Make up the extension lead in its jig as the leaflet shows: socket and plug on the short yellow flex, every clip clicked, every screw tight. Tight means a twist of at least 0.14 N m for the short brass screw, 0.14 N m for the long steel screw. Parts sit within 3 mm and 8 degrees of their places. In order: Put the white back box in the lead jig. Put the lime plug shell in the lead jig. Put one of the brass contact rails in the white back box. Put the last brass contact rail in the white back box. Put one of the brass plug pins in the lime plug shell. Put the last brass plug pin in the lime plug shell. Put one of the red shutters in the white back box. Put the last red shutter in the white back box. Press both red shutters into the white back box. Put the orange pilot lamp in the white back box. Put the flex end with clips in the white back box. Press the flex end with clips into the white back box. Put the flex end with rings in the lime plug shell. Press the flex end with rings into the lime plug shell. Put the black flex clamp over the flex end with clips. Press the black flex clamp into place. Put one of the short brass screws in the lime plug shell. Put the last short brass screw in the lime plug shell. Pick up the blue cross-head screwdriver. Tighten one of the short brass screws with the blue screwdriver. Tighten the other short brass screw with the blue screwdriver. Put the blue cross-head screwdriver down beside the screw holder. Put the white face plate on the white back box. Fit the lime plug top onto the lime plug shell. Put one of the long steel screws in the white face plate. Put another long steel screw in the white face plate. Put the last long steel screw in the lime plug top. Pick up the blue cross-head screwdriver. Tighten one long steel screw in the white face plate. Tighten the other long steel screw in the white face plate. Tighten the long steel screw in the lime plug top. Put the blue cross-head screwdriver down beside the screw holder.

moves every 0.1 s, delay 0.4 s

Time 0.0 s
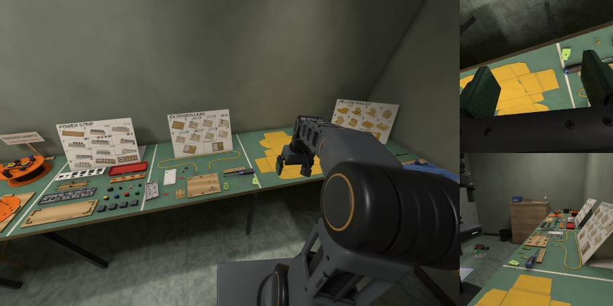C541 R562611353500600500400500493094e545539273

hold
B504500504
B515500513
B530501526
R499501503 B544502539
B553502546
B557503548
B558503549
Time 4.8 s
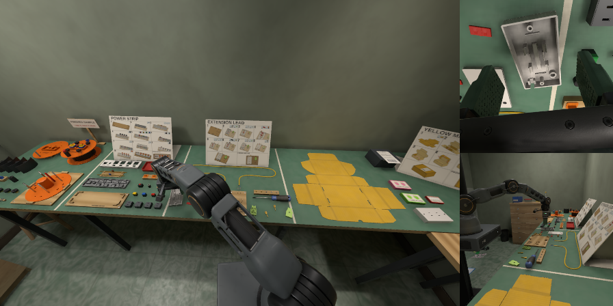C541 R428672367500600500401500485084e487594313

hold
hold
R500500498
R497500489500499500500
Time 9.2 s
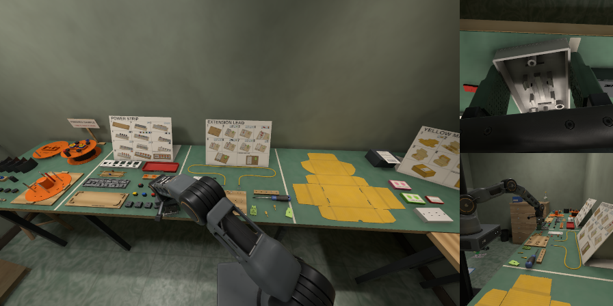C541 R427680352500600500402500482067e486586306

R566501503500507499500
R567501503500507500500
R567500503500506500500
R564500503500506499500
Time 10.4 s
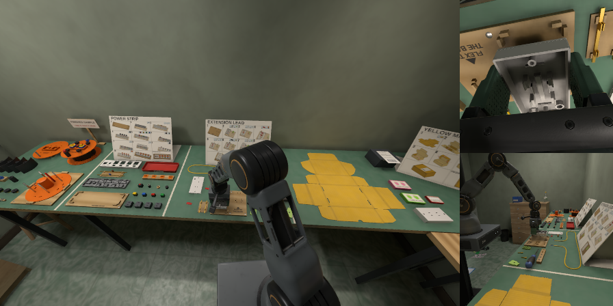C541 R490673355500600500400500504067e517558307

R500516501
R500514501
R499511501
R500510500
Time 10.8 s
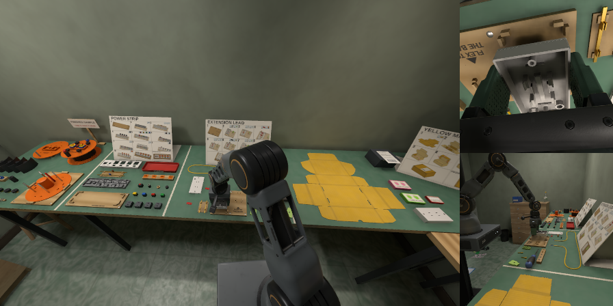C541 R490675356500600500400500504067e516560309

R500506500
hold
hold
R500502500500500500510
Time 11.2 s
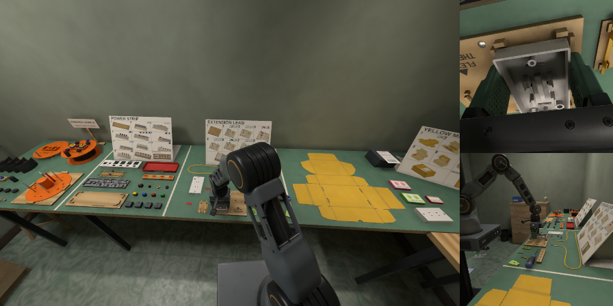C541 R490681356500600500400500504067e515563312

hold
hold
hold
hold
hold
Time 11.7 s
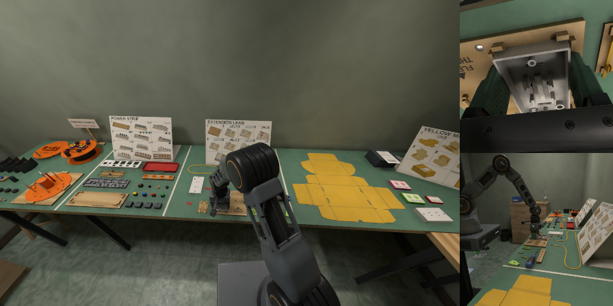C541 R490682356500600500400500504072e515563312

R501487500
R505476500500500500461
R524478497500502500500
R544487494500504500500
R556494494500506501500
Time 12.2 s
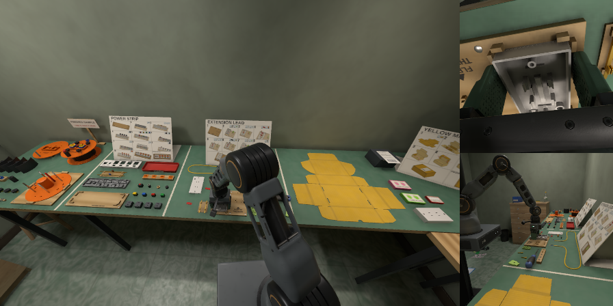C541 R490680356500600500400500504077e515562311

R560498493500506500500
R560500493500506499500
R556501493500505499500
R542506495500504500500
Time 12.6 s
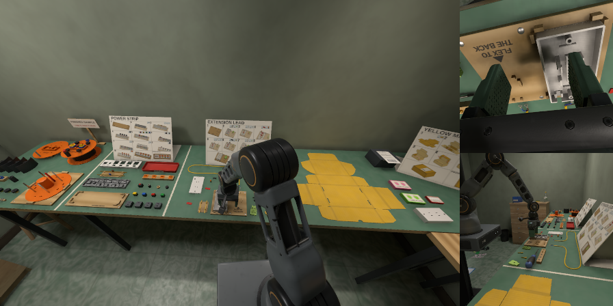C541 R503673355500600500400500508063e522556308

R527509497500503500500
R512507498
R504503500500500499500
hold
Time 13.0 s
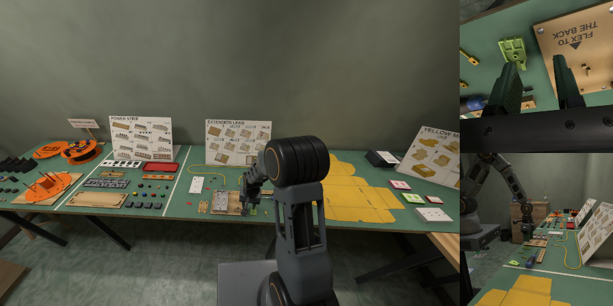C541 R529674352499600500401499517038e536552307

hold
R501508504
R502516506
R501517506
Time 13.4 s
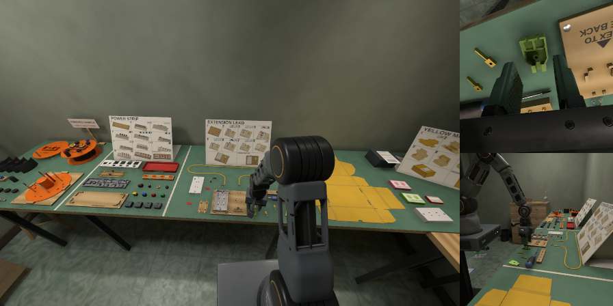C541 R532676351500600500402500518038e537553308

R501514503
R500513501
R500512500
R500507500
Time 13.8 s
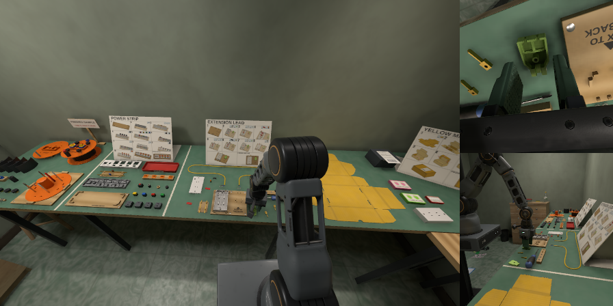C541 R533681353500600500402500518038e537557312

hold
hold
R500498500
R500495500499500500483
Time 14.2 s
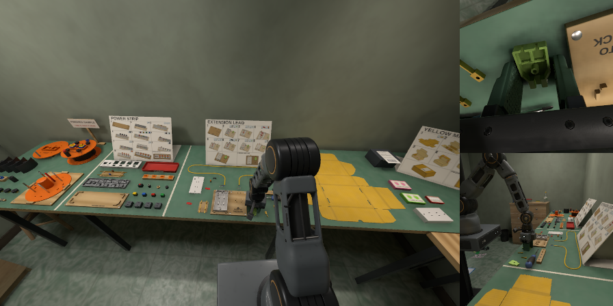C541 R533685354500600500402500518038e537559316

R500495499
hold
R500499500
hold
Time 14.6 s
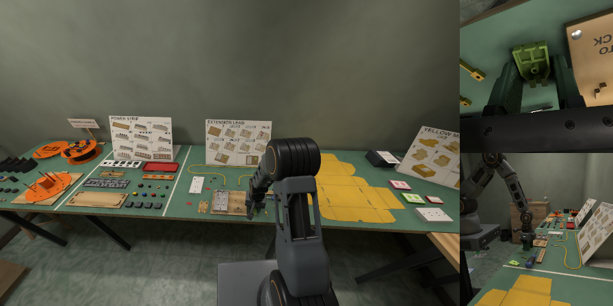C541 R533684354500600500402500518038e537559315

hold
hold
hold
R500488500
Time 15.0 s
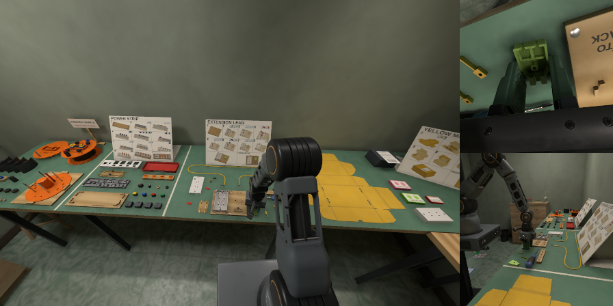C541 R533684354500600499402500518029e537559314

R498476503500499500500
R486472513500497500500
R473477526500494500500
R464487536500492500500
R463497538500492500500
R471507529500494500500
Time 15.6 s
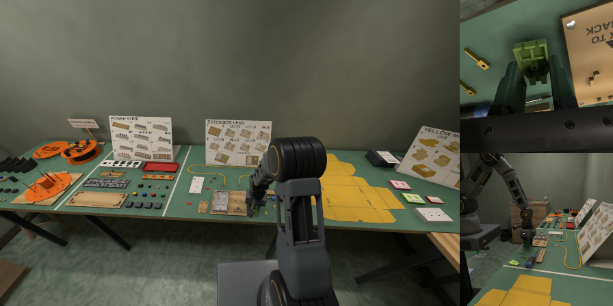C541 R532679354500600500402500517029e537556311

R482514517500496501500
R493511508
hold
R500500500501500500500
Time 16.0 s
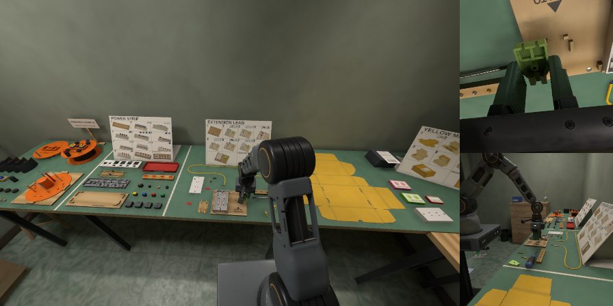C541 R517673369501600499400501506029e529560315

hold
hold
R501506499
R501511499
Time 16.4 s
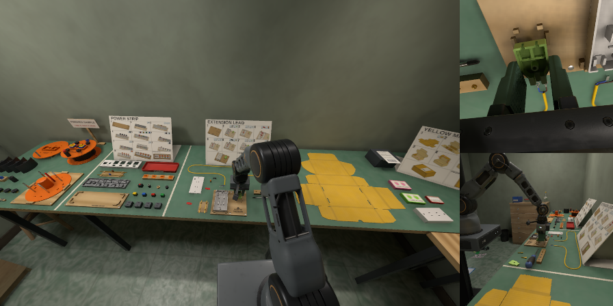C541 R514676372500600500400500504029e528563317

R501513499500501500500
R500510500
R500506500
hold
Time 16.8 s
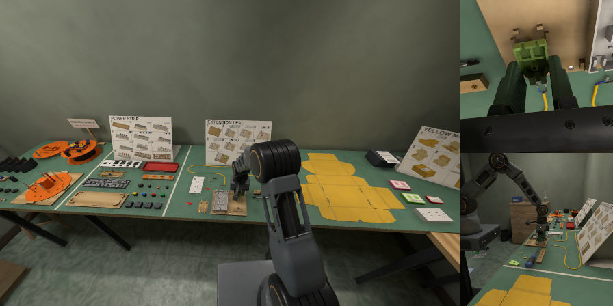C541 R514678372500600500400500504029e528564318

hold
R500501500500500500510
hold
hold
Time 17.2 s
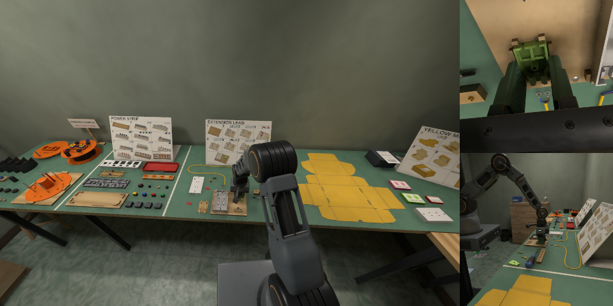C541 R514681372500600500400500504029e528566320

hold
hold
hold
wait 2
R497487500
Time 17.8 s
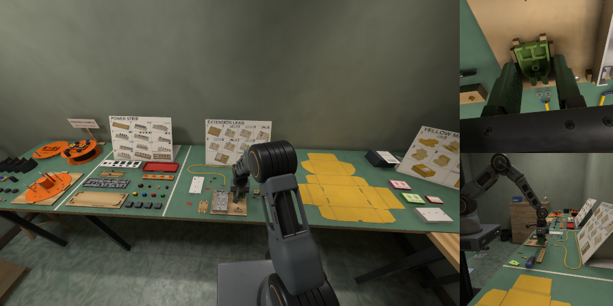C541 R514681372500600500400500504039e528566320

R493476498499498500515
R484478494496486500500
R474488490491473499500
R465495488488465497500
R460498485487461496500
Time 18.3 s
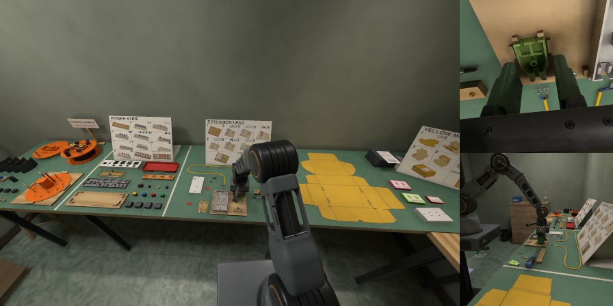C541 R513678371500600500400500504039e528564318

R458499484488460494500
R458500485489460492500
R458500486490460491500
R459499488491460490500
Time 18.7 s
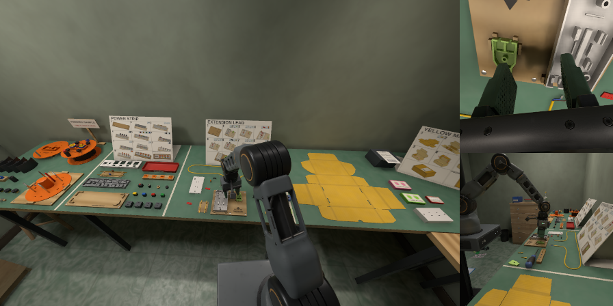C541 R499673366508599485410501456054e519565316

R460499489493460488500
R462500489496462488500
R471503492498471491500
R482506495499482495500
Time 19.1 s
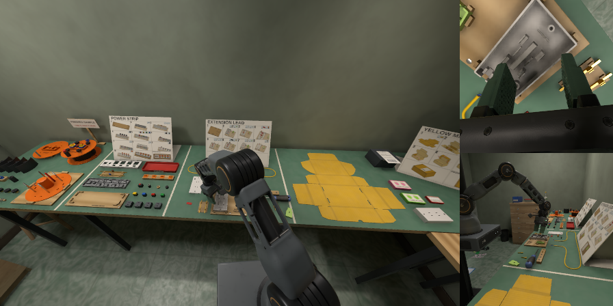C541 R481673360532593483452500413054e504573315

R492506499499492498500
R497503500500498499500
hold
hold
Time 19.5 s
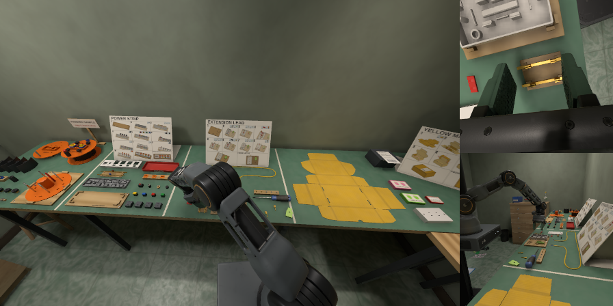C541 R469673356549587496491500400054e494579311

R500507499
R500513499500499500500
R500515499
R500513500
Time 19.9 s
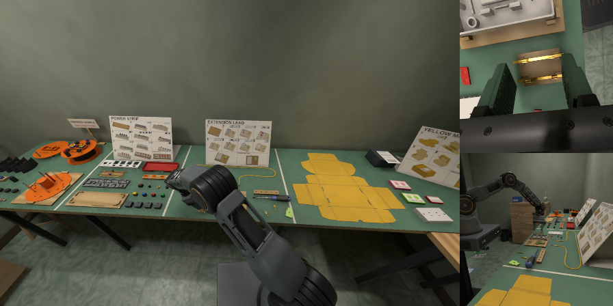C541 R467675356550586498496500400054e492581310

R500508500
hold
hold
R500500500500500501481
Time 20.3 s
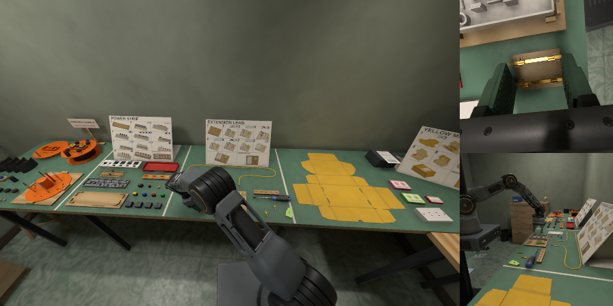C541 R467680355551586498497500400054e491584311

hold
hold
hold
hold
hold
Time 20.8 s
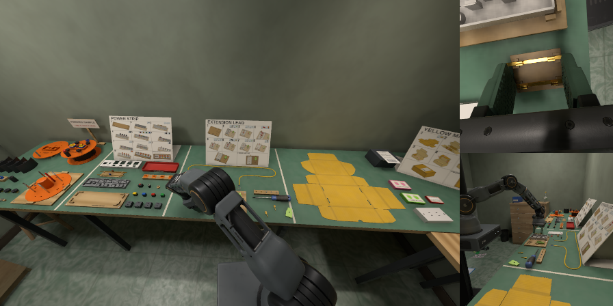C541 R467681355550587498497500400054e491584311

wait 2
R501489500
R504479501
R518479505
R534485509
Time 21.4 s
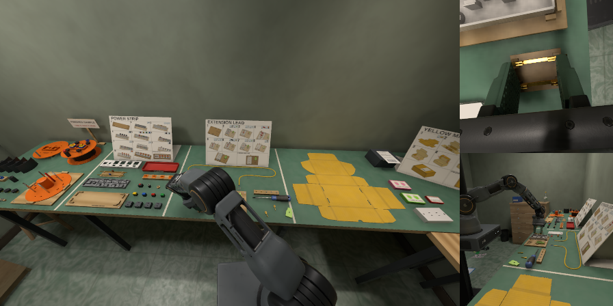C541 R467681355550587498497500400043e491584311

R545493512500501500500
R547499512
R540502511
R529501508
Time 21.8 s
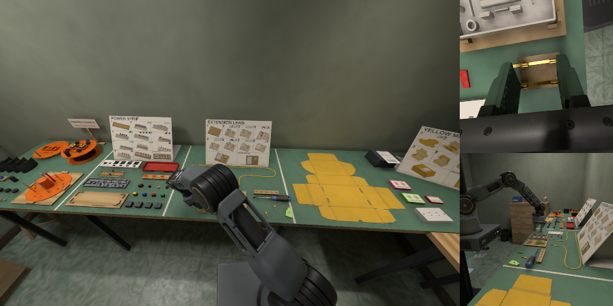C541 R473674357550587498497500400043e496577311

R515500504500500499500
R504500501
hold
hold
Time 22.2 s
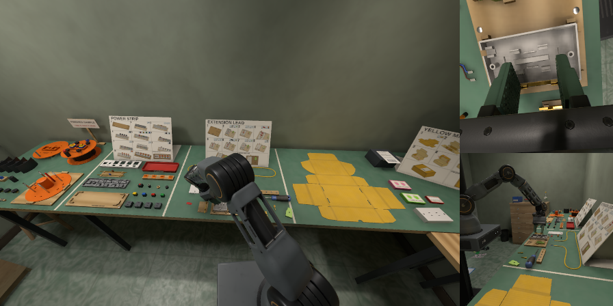C541 R490673362550587498496500400043e504572313

R499506500
R499512500500499500500
R500513500
R500510500
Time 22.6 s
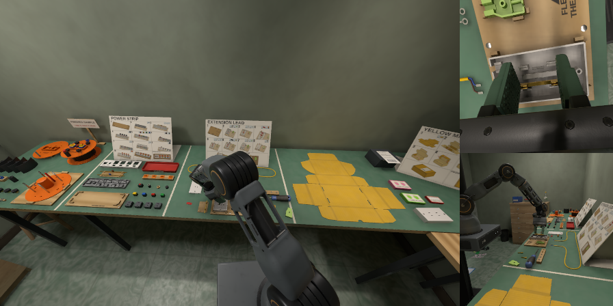C541 R493673363550586498496500400043e504572314

R500506500
hold
hold
hold
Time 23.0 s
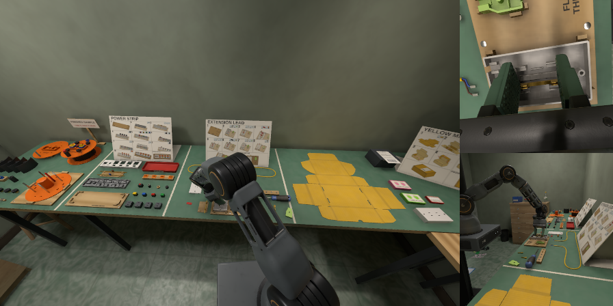C541 R493678362550586498497500400043e503575315

R500500500500500500510
R500500500500500500507
hold
hold
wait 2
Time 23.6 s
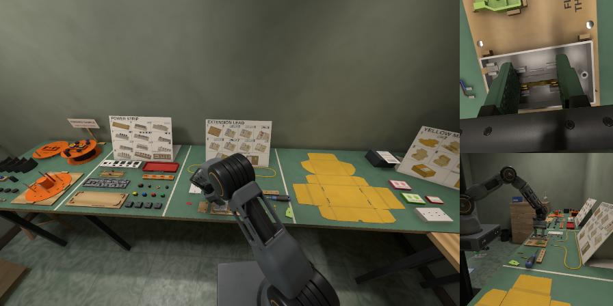C541 R492679363550586498497500400043e503575315

R500493500
R500482500
R501481500
R501489500
hold
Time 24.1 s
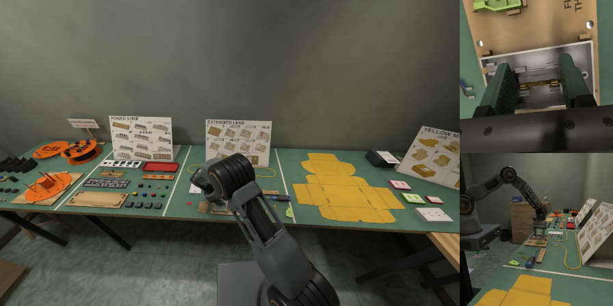C541 R492679363550586498497500400050e503575315

hold
hold
R496500498500514500504
R493500495500528500500
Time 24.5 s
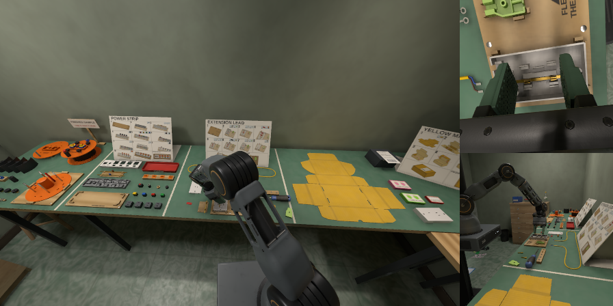C541 R493673363550587498497500400050e505571313

R490500494500538500500
R489500493500544500500
R487500493500546500500
R486500493500546500500
